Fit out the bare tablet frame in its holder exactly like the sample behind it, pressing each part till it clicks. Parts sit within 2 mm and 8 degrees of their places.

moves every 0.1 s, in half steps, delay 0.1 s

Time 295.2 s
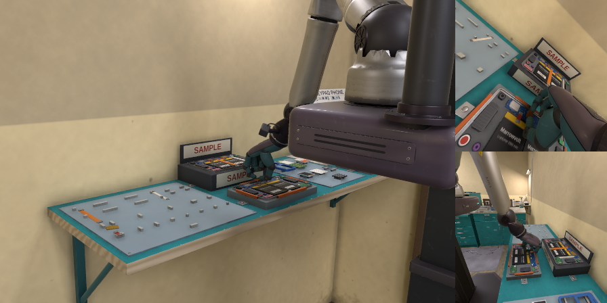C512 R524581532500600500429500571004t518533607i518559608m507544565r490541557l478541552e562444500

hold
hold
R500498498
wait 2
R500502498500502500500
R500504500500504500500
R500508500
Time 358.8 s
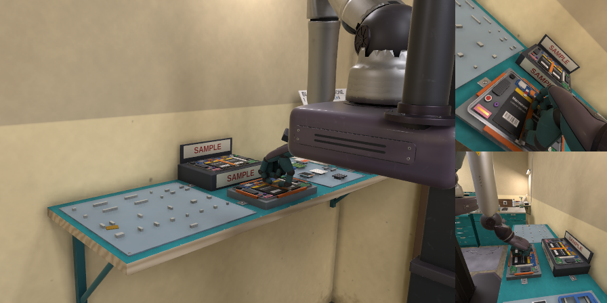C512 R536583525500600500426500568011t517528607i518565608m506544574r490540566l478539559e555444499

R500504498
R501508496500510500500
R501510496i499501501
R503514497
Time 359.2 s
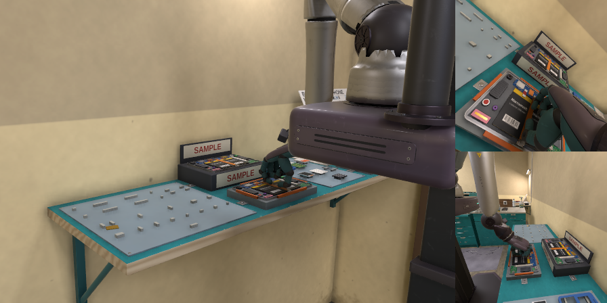C512 R536583525500600500432499573011t517529606i518565607m506544574r490540566l478539559e553444499

R503518497
R502522499
R502528499t500499501
R500534498i499501502
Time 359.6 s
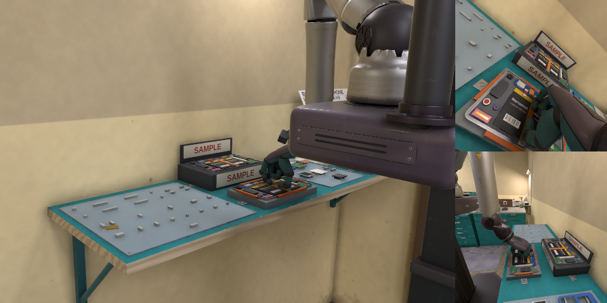C512 R536583525499600501432499573011t517529605i518565606m507544574r490540566l478539559e553445499

R500534498i499501503
R500530498
R500516498i499501504
R500502498i499501505
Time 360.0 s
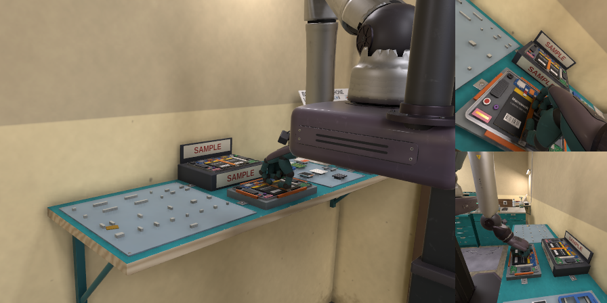C512 R536583525499600501432498574011t517529604i518566606m507544574r490540566l478539559e553445499

R502498500t501498504
R501494502
R503478503t501499503i499503504
R504462501
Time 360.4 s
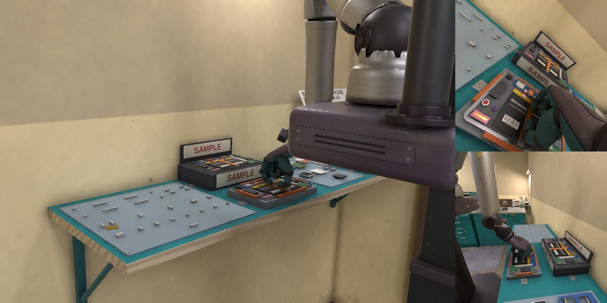C512 R536582525500600500432499573012t518528608i517564609m507544574r490540566l478539559e553444499

R502464500t500501499i500502500
R500476498t499501498i500499497
R500492498
Ri500499498
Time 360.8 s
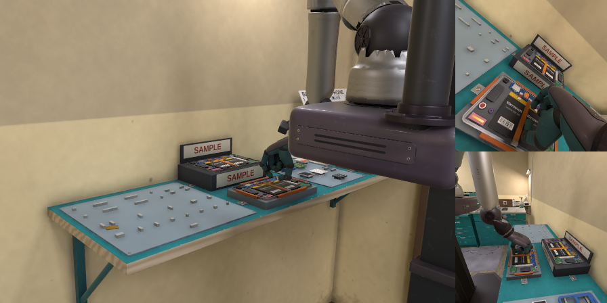C512 R536577526500600500432500573012t517528607i517566609m507544574r490540566l478539559e555439496

hold
hold
R490494489500504500500t501505500i501495500
R474490479500510500500
R446488460500518500500t500504500i500495500
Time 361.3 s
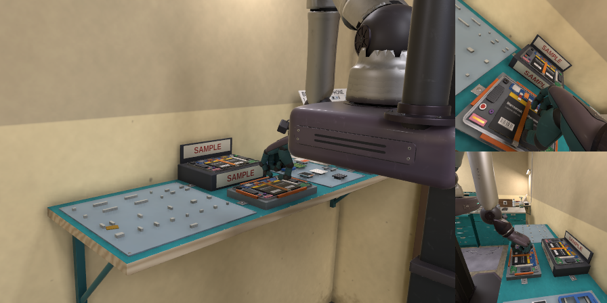C512 R535577525500600500434500575007t518531607i518562608m507544574r490540566l478539559e553438495

R421490444500526500500i501495500
R401494426500534500500t500501500i501495500
R389498417500538498500t500498500i501495500
R384500412502540499500t500496500i500495500
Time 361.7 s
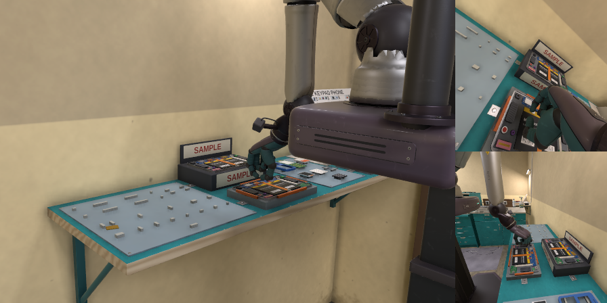C512 R519576514500600500448500585003t518533607i519557608m507544574r490540566l478539559e533437486

R382502409502542499500i500495500
R382502409500544500500t500503498i500498498
R384502412500542500500t501515494i502490493m500500498r500500498l501500499
R391502417500540500500t500505500i500498500m500499500r500500501l501500500
